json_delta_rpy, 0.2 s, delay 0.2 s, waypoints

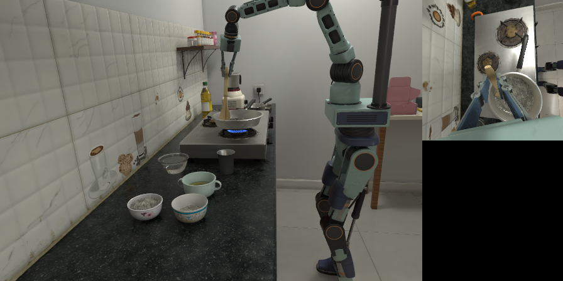R 590 -13 388, 21 -34 -92, -96 -25 -12, 20. Base. Camera 333 1489 501, 22 -93 -29, -97 -21 -6

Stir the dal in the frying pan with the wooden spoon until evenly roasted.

{"arm": {"position": {"x": -23.0, "y": -39.5, "z": 10.9}, "rotation": {"roll": -8.3, "pitch": 2.4, "yaw": -5.2}, "grip": 0.00}, "base": {"forward": 0.0, "left": 0.7, "turn_left": 0.0}}
